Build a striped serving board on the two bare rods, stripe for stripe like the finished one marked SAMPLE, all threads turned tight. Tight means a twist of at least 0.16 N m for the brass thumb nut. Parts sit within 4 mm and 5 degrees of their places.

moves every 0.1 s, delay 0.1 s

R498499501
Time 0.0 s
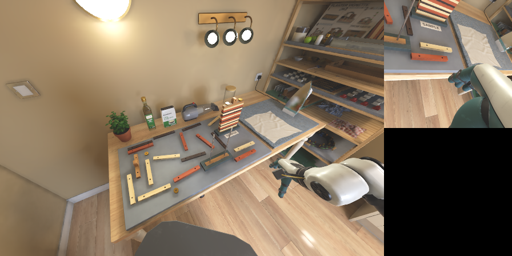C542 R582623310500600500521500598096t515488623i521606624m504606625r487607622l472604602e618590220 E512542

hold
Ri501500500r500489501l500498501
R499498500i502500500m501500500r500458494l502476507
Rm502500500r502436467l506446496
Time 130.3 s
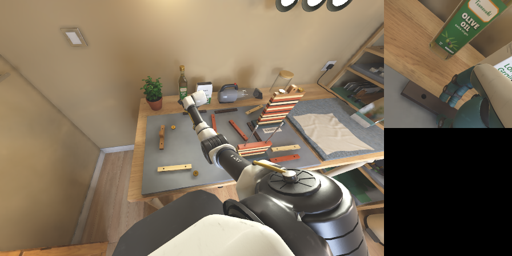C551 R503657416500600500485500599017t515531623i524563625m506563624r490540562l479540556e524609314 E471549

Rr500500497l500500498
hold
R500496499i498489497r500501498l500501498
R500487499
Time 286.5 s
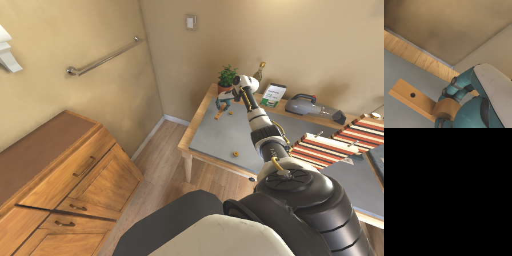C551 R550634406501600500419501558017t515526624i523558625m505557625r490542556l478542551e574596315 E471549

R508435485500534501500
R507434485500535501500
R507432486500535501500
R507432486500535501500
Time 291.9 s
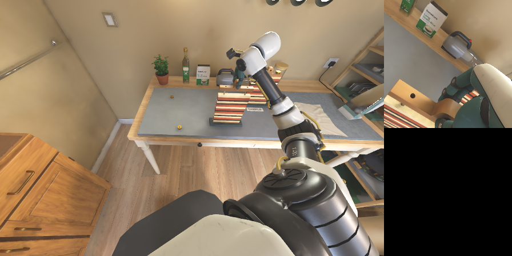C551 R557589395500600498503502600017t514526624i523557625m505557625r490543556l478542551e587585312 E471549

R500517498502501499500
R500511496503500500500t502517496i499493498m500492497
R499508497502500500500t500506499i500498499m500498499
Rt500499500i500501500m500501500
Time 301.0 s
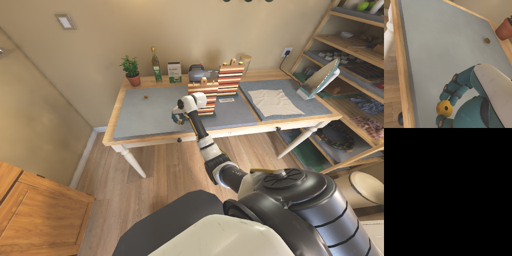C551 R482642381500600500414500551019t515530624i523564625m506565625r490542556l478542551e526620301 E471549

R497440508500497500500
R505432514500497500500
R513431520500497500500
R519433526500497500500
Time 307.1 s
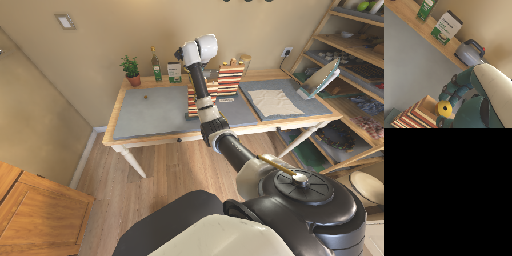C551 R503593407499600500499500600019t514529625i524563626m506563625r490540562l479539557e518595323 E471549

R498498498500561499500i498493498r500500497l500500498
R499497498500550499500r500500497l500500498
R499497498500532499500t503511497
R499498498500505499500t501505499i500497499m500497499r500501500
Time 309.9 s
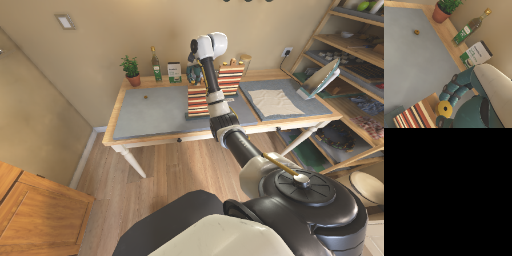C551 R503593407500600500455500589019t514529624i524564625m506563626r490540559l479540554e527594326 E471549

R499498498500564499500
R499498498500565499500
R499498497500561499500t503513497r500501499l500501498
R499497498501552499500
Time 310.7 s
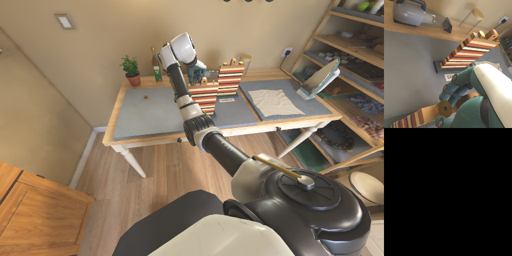C551 R504593407500600500542500591021t515528625i524565625m506564626r490541557l478540552e510592322 E471549

R500498499500437500500t499496500i500504500m500505500
R500498499500436500500
R499498499500435500500t500498500i500501500m500502500r500500502l501500502
R499498499500434500500t501499500r500501504l501499504
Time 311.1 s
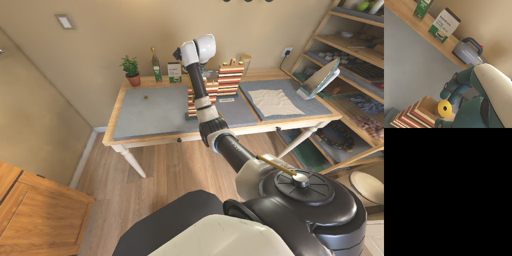C551 R503593407501600500461501592029t514525625i524569625m506569626r490540557l478540552e525594325 E471549

R499497499500438501500r500500505l501499503
R500497498500450502500t501500500l501498503
R500497498500464502500t500506500i500495500m500494500r500499506l500500504
R500498498500478501500l500500504
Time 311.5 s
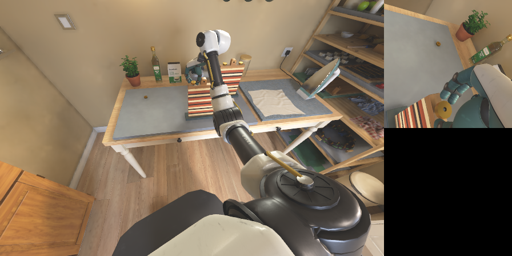C551 R503593407500600501411500546028t515525625i524568625m506568626r490540563l479539557e534585331 E471549

R499498499500492500500t500506500i500495500m500494500
R499498498500507500500t500500499i500495500m500494500
R500499498500523500500t500503499i499499500m500498499
R500499498500541500500t501508498i499497499m500497498r500500498l500500499
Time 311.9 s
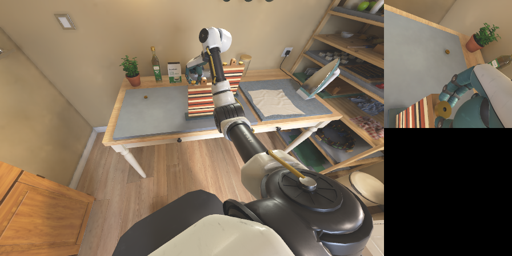C551 R503593407500600500413500549021t515527625i524563626m506562626r490540566l479539560e534586330 E471549

R500499498500554500500t502514497i499496498m500496497r500500497l501500497
R499498498500560500500i499495498
R498498498500562500500i499494498m499494498r500500497l501501497
R498498498500563500500r500500497l501501497
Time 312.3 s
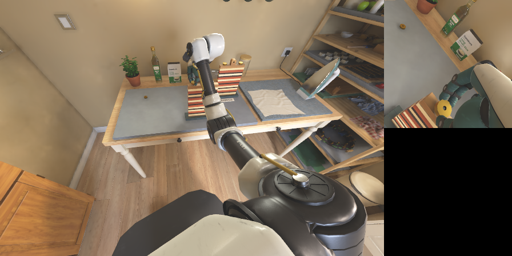C551 R503593407500600500470500595019t514530624i524564625m506563625r490540563l479539557e524595325 E471549

R498498497500563500500r500500497
R498498497500562499500m500495498r500500497l500500498
R498497498501555499500
R498497498501540498500r500501497l500500498
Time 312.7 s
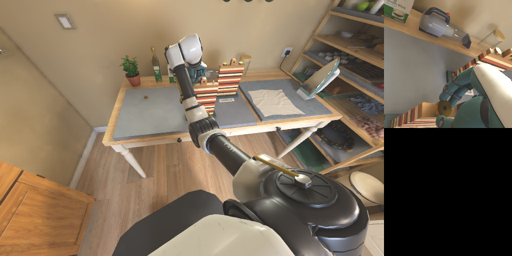C551 R504593407499600500548501588019t514530624i524564625m506563625r491540560l479540554e509591322 E471549

R499497498500517499500t502507498i499496499m500497499r500500499l500500499
R499498498500489499500t500501500i500499500m500499500r500500501l500500501
R499498499500464500500t500498500i500502500m500501500
R500498499500446500500t500496500i500503500m500504500
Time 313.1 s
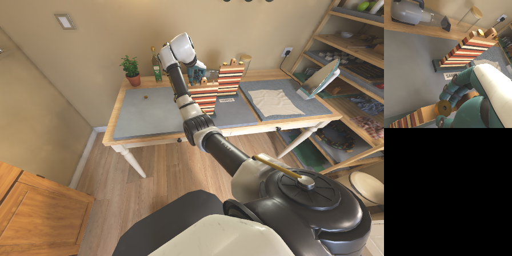C551 R504593407500600500544500590021t514529624i524565626m506563626r491540560l479540554e509592322 E471549

R500498499500438500500t500495500i500504500m500505500
R500498499500435500500
R499498499500435500500t500498500i500501500m500503500r500500501
R500497499500434500500r500500502l500500502
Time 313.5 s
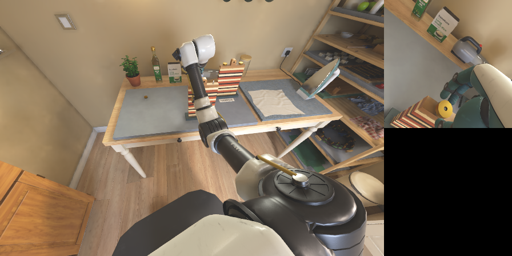C551 R503593407501600500463500593029t514524624i524569626m506568626r491540560l479540554e525595325 E471549

R500497499500437500500t501500500l500500503
R500497499500449501500r500500502l500500503
R499497498499462501500t501505500i500494500m500494500r499500504l500499504
R499498498499477501500
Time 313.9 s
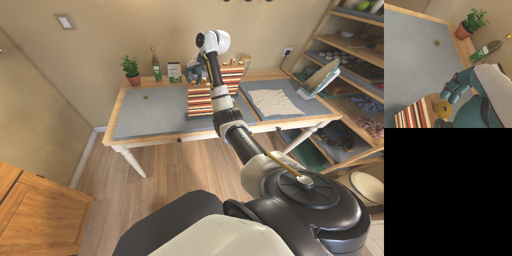C551 R503593407501600500412501547028t515525624i524568626m506568626r490540563l478540558e533585331 E471549

R500498498500488501500t500505500i500494500m500494500
Rt500499500i500494500m500494500
R500498498500499500500t500499500i500499500m500497500
Rt500505499i499497499m500498499l501500499
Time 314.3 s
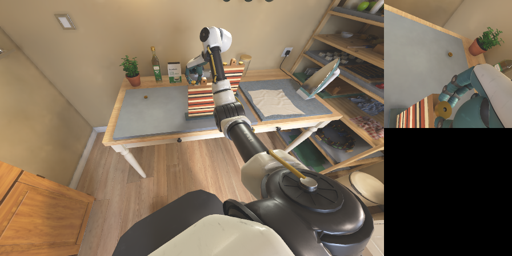C551 R503593407500600500407500537021t515526625i524563626m506562626r490540566l478539560e534583332 E471549

Rt501511497i499496498m500498498r500501498l501501498
R501498499500500500500t501513497i499494498m500496498r500500497l501500497
Rt501511497m500496498l501500497
R500498498500505500500t501509498r500500497l501500497
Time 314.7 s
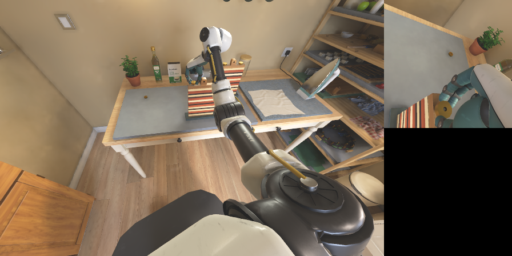C551 R503593407500600500407500537019t515529624i524563626m506563626r490540563l479539557e534583332 E471549

R500498498500521500500r500500497
R500498498500539500500l500500498
R499498498501553500500t501508498r500501497l500500498
R499498498501560500500l500500498
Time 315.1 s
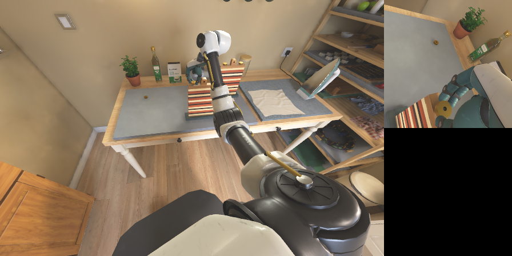C551 R503593407500600500431500573019t515529624i524563626m506563625r490540560l479539554e532591328 E471549

R499498498500563500500t502510498r500501497l500501498
R499498498500564500500t502511497i498493498m500495498r500501498l500501498
R499498497500565499500
R499498497500564499500r500501499l500501499
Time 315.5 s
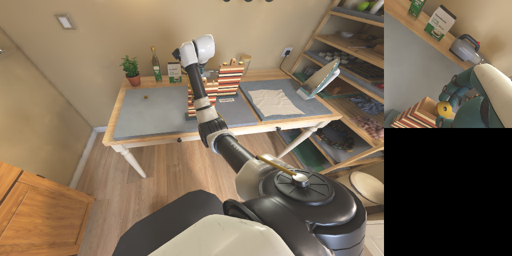C551 R504593407499600500508500600019t514529624i524563626m506562625r490541557l478540552e516595323 E471549

R499498498500556499500i499493498r500501499l500501499
R499498498500540499500t502508498i499495498m500496498
R499498498500508499500t501503500i500498500m500499500
R499498498499477499500t500499500i500501500m500501500r500499501l500499501
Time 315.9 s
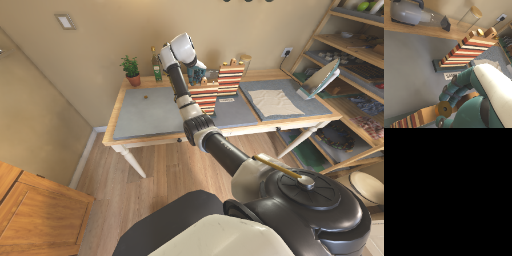C551 R504593407500600500558500582020t514529624i524563626m506563625r490542556l478541551e507590322 E471549

R500498499499452499500t500497500i500503500m500503500
R500498499500439500500t499495500i500504500m500505500
R499498499500435500500
R499498499500434500500t500499500
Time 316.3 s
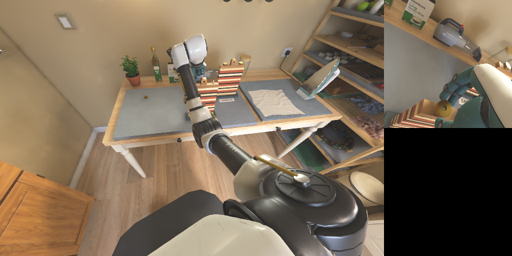C551 R504593407501600500490500599028t514524624i524568626m506567625r490541557l478540552e520595324 E471549

R499498499500434500500i500502500m500502500r500500502l501499502
R500498499500434501500r500501504l501498503
R500497499500445502500t501500500r500500505l501499505
R499496498500459502500t501505500i500493499m500495500r500499507l500500506
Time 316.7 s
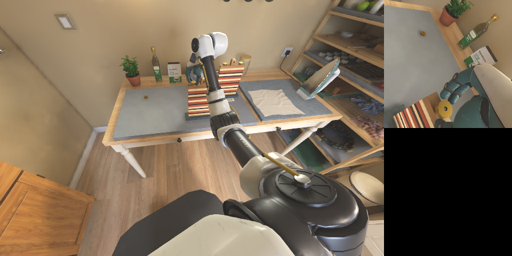C551 R503593407501600500420501560030t514525624i524569626m506569626r490541561l479539555e533588329 E471549

R499497498500473501500
R499498498500486501500i500493500m500494500
R500498498500501500500t500499500i499500500m500494500
R500498498500515500500m500494500
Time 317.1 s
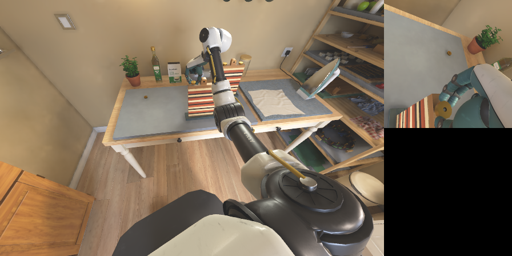C551 R503593407500600500408500540022t515527625i524564626m506564626r490540566l478539560e534584331 E471549

R500499498500534500500t500505499i499497499m500498499
R500499498500549500500t501511498i500494499m500498498r500500497l501500498
R499499498500558500500t501512497
R498498498500562500500m500497498l501501497
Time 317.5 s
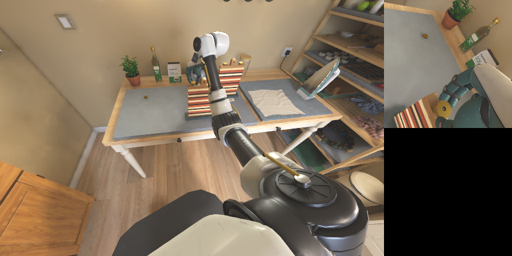C551 R503593407500600500444500583019t514529624i524563626m506562625r490540564l479539558e530593327 E471549

R498498498500563500500t503511497i499494498m500495498r500500497l501500497
R498498497500562500500
R498498497500562499500t504511498i498493498r500500497l500500498
R498498498500561499500r500500497l500500498
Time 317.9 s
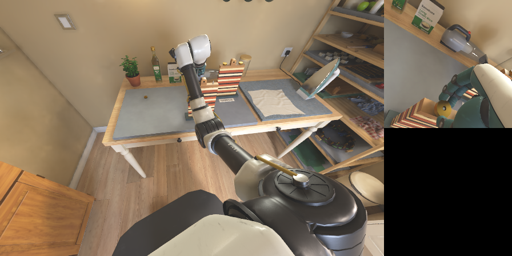C551 R504593407499600500523501597019t513529624i524563625m507562625r491540561l479540555e513594322 E471549

R497497498501547498500
R498497498501528499500t504508498i499494499m499496499l500500498
R499498498500499499500t501503499i500498499m500499499r500500501l500501500
R499498498499473500500t499499500i500501500m500501500l500500501
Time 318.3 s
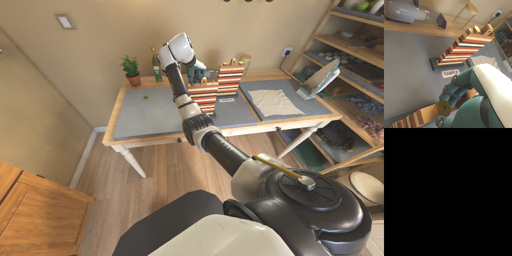C551 R504593407500600501559500580019t514529624i524564626m506563625r491540559l479540553e507589322 E471549

R500498499499452500500t499497500i500503500m501503500
R499498499500440500500t499495500i500504500m500505500
R499498499501435500500
R499498499501435500500t500498500
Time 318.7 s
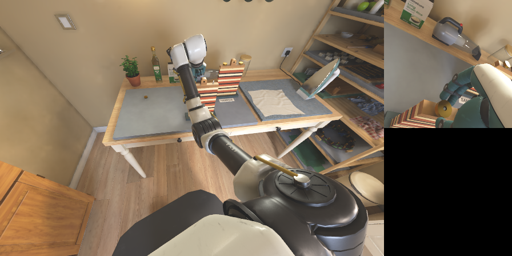C551 R503593407500600500492500600028t513525624i524568626m507567625r491540560l479540554e519595323 E471549

R500497499500434500500m500502500r500500502l500500502
R500498499499434500500t501500500l500500503
R500497499500444501500
R500497498500457502500t501504500i500495500m500496500r499501504l500499503
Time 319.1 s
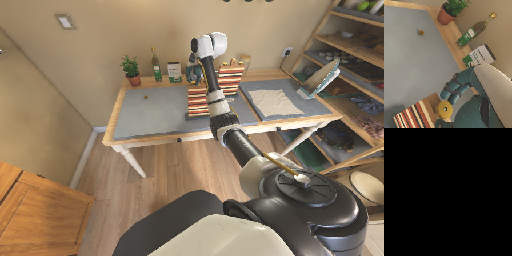C551 R503593407501600500421501561030t514525624i524569626m507569625r491540562l479540557e533588329 E471549

R500497498500472501500t501505500i500493500m500495500
R500497498500484501500t501505500i500493499m500495500
R500498499500493500500t500504500i500493499m500495500
R500498498t500499500i500498499m500495500
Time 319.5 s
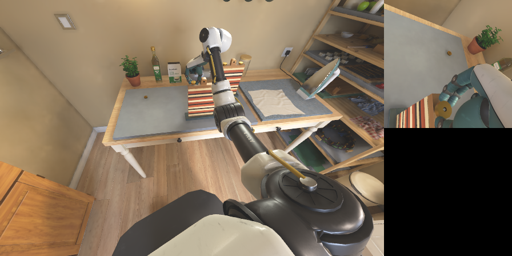C551 R503593407500600501407500537021t515528625i524564626m507564626r490541565l478539559e534583332 E471549

Rt500502499i499498499m500499499
Rt500507499i499496499m500498499
Rt501512497i499494498m499497498r500500497l501501498
Rt501509498i499494499l501501497
Rr500500497
